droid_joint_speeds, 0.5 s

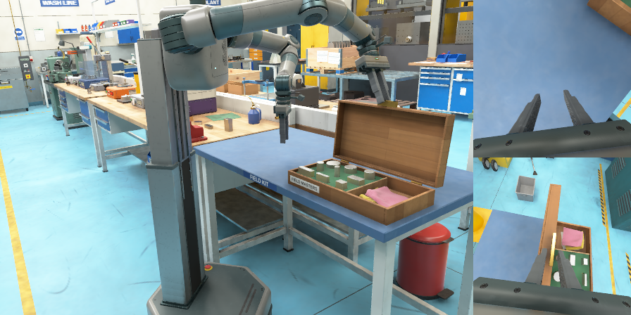R joints 101 -12 -119 60 90 -84 -70, 728 59 318, 30 -39 -87, -65 -75 11, 26. L joints 74 63 -123 140 -134 68 -93, 314 308 97, 0 0 -100, -2 -100 0, 56. Torso joints 919. Base. Camera 647 -1447 566, -30 91 -30, 95 29 -5

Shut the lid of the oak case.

[0.00, 0.00, 0.00, 0.00, 0.00, 0.00, 0.00, 0.83, 0.00, 0.00, 0.00, 0.00, 0.00, 0.00, 0.00, 0.56, 0.000, 0.000, 0.000, 0.000]
